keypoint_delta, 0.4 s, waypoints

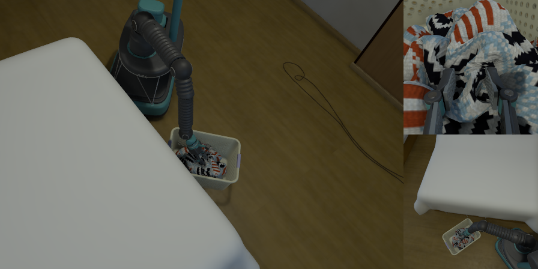R 339 1861 1049, 57 79 -24, -39 0 -92, 38. Camera 1988, 15 83 54, 98 -17 0

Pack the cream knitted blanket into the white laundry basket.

R498498501518499543481499455
